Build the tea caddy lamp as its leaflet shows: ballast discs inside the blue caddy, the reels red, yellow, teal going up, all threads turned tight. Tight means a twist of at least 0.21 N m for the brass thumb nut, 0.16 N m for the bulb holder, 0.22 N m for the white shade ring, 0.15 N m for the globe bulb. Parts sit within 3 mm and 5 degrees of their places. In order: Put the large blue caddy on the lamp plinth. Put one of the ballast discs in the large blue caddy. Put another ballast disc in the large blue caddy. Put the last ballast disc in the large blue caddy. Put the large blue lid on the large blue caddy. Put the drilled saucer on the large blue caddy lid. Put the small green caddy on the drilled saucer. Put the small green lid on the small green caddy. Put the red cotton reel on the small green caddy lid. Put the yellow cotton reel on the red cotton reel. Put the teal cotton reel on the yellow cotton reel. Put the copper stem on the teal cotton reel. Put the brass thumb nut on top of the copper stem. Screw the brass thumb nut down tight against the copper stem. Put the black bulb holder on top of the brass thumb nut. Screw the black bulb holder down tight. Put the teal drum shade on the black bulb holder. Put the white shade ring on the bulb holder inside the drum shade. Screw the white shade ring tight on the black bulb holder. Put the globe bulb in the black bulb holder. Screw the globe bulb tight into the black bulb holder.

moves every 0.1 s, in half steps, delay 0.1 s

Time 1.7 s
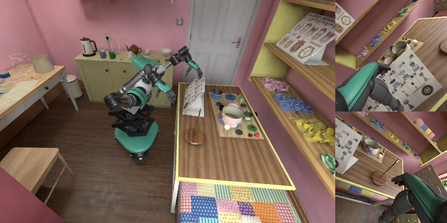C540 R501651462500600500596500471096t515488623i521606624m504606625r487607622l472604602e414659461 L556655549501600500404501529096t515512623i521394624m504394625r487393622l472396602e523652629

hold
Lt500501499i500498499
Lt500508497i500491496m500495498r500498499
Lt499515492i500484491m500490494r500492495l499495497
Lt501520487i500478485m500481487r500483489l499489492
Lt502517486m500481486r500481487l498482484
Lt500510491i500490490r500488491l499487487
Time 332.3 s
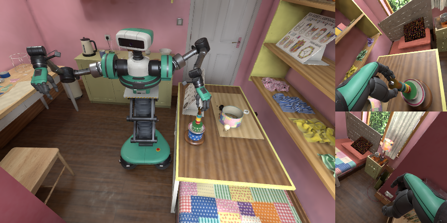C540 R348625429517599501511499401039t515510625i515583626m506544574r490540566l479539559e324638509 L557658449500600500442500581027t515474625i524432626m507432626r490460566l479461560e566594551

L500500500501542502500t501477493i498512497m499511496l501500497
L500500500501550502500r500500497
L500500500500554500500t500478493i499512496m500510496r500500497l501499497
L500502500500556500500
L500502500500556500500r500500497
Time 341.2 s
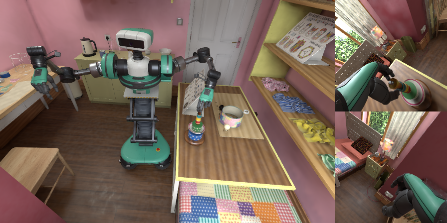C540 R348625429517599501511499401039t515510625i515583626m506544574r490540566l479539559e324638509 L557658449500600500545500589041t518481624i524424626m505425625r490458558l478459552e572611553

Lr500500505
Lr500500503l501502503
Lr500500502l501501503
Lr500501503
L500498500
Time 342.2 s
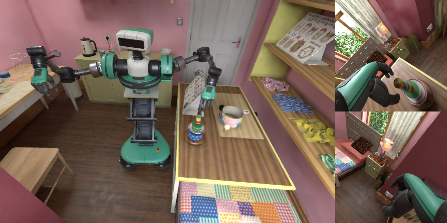C540 R348625429517599501511499401039t515510625i515583626m506544574r490540566l479539559e324638509 L560653448500600500534500594054t515488624i524419625m506419625r491460566l479461559e571610553

L548536496499444498500
L548548501499442498500
L546552504499442498500
L546554509499440498500
L544552514499440498500
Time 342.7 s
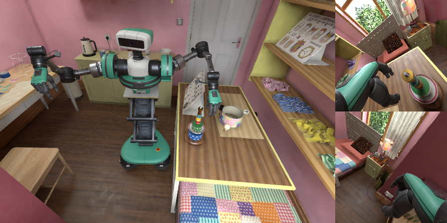C540 R348625429517599501511499401039t515510625i515583626m506544574r490540566l479539559e324638509 L572663448500600500485500599054t515488624i524419625m506418625r491460566l479461559e567601555

L544550522499440498500
L543550529499442498500
L542546539499440498500
L538542545500440500500
L538536552500440500500
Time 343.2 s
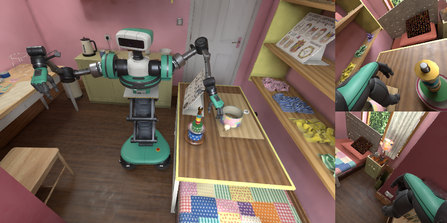C540 R348625429517599501511499401039t515510625i515583626m506544574r490540566l479539559e324638509 L583676455500600500438500579054t515488624i524419625m506418625r491460566l479461559e565594553

L537534559500440500500
L537530567501440497500
L535528572502440499500
L534526579500440500500
L536524583500440500500
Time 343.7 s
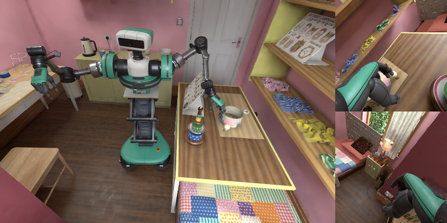C540 R348625429517599501511499401039t515510625i515583626m506544574r490540566l479539559e324638509 L592684471500600500408500538054t515488624i524419625m506418625r491460566l479461559e564593555

L538524586502440499500
L539524588502440499500
L543524590502440499500
L547524593500442500500
L550528591500442500500
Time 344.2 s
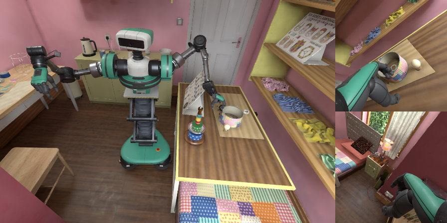C540 R348625429517599501511499401039t515510625i515583626m506544574r490540566l479539559e324638509 L602690493500600500401500488054t515488624i524419625m506418625r491460566l479461559e561592557

L552530590500442500500
L557532587502440499500
L560534588502440499500
L563538586500440500500e521528493
L566540587500442500500e523534492
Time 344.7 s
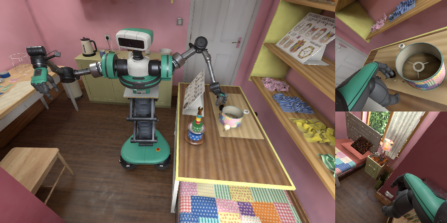C540 R348625429517599501511499401039t515510625i515583626m506544574r490540566l479539559e324638509 L615699515500600500420500440054t515488624i524419625m506418625r491460566l479461559e563594557

L561542578500448500500
L553542567502454499500
L539538547502466499500
L528534530502478499500
L515524515500488500500
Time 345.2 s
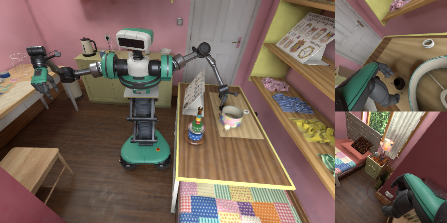C540 R349625429517599501511499401039t515510625i515583626m506544574r490540566l479539559e324638509 L628709532500600500449500414054t515488624i524419625m506418625r491460566l479461559e569602554

hold
L501500502
hold
hold
L499516503t500497500i499503500m500503500
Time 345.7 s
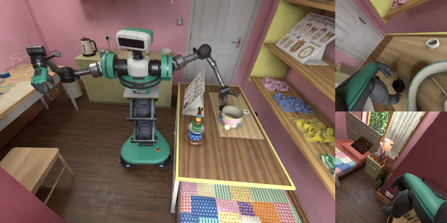C540 R348625429517599501511499401039t515510625i515583626m506544574r490540566l479539559e324638509 L630711533500600500452500412054t515488624i524419625m506418625r491460566l479461559e570605552

L501530506502502499500t500495500m500502500
L500538504t500498500
L499530503t500498500
L498518501t500493500i500503501m500503500r500500498l500499499
L501506502t500498500i500500501m500501500r499500500l500499500
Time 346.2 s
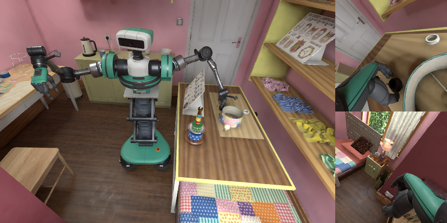C540 R349625429517599501511499401039t515510625i515583626m506544574r490540566l479539559e324638509 L629718534500600501451501413048t516484624i523422625m506420625r491460566l479461559e572607550

Lt499501500l500500501
Lr500500501
hold
Lt500494500i500507499m500505500
Lt500488500i500512499m500511500
Lt500488500i500513499m500511500
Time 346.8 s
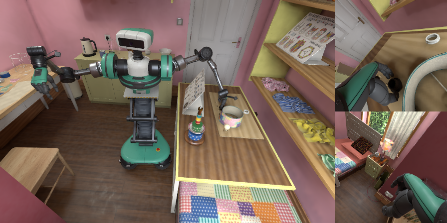C540 R349625429517599501511499401039t515510625i515583626m506544574r490540566l479539559e324638509 L630719534500600501451501413041t515481624i523426625m506424625r490460566l479461560e572608549

Lt500490500i500510500m500511500
Lt500499500i500499500m501500500l500500499
Lt501495498i500501499m500500499r500500498l500500498
Lt501493498r500500497l501500497
Lt501494498i499503499
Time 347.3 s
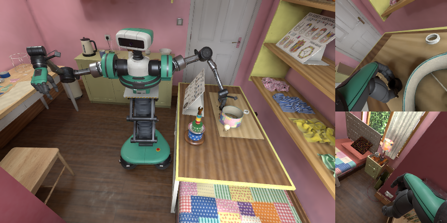C540 R348625429517599501511499401039t515510625i515583626m506544574r490540566l479539559e324638509 L630719534500600501451501413026t515473624i524432625m506432625r490460565l478461559e572608549

L500486500t501493498i499506499m500504499r500500497l501499497
L497462499t501493499r500500497
L490436494500498500500l501500498
L479418487500494500500r500500497l500500498
L458418469500490500500t501492498l500500498
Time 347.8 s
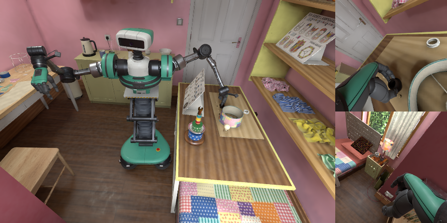C540 R349625429517599501511499401039t515510625i515583626m506544574r490540566l479539559e324638509 L628710533500600501452501412025t515473624i524433625m506433625r491460561l479460555e570604552

L433434448500488500500t501490497m500504499r500499497l500500498
L420448425t501489497i499506499l500499498e489486509
L424452412500502500500m500505499
L438446404501516502500r499499499
L449442400499528503500i499507498r499499499l500499499
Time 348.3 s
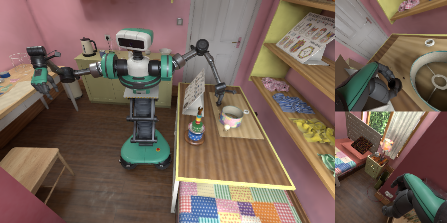C540 R348625429517599501511499401039t515510625i515583626m506544574r490540566l479539559e324638509 L613694517501600501455501411024t515472624i524433625m506433625r491459557l479459552e566598555

L462436398499538503500
L468434397498546501500
L472432399500550500500r500499499
L474432403500554500500
L473432410501556502500
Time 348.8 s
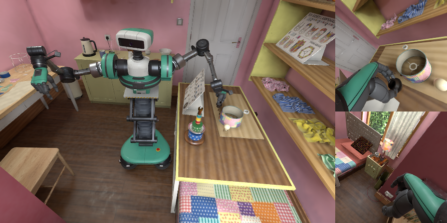C540 R348625429517599501511499401039t515510625i515583626m506544574r490540566l479539559e324638509 L604678492501600501427501432024t515472624i524434625m506433625r490458556l478459551e567597552

L473434417501558502500
L470438425498556501500e504508500
L467442431498556501500
L464444438498556501500
L460448444500558500500
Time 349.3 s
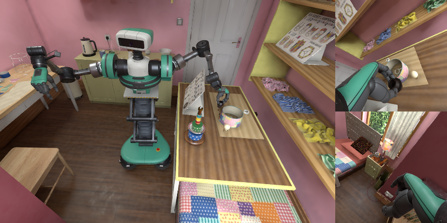C540 R348625429517599501511499401039t515510625i515583626m506544574r490540566l479539559e324638509 L597662472500600501403501475024t515472624i524434625m506433625r490458556l478459551e568598551

L455452452500556500500t501491498i499506499r500499500
L448456460500556500500t500492498i499505499m500503499
L446458468499556503500
L442460473499556503500
L440462478498556501500t501491498
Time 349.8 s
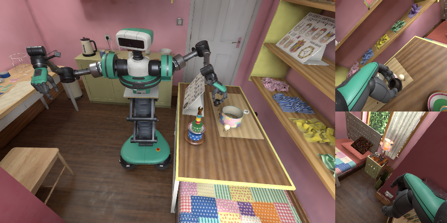C540 R348625429517599501511499401039t515510625i515583626m506544574r490540566l479539559e324638509 L585650462500600500403500524024t515473624i523433625m506433625r490457556l478459551e567599553

L435466481500556500500t501492499
L438470486501554502500t501491498
L442476491501548502500t501490497i500506498m500504498
L453482494498538501500t501489497m500505498
L462490498498528501500t501491498m500504499
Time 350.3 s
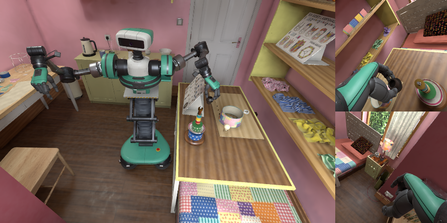C540 R348625429517599501511499401039t515510625i515583626m506544574r490540566l479539559e324638509 L570643458501600500423501564024t515473624i524434625m506433625r490457556l478459551e567601557

L477496499501516502500t501493499i499504499m500503499
L488498500501508502500
L497500499
Lm500502499
hold
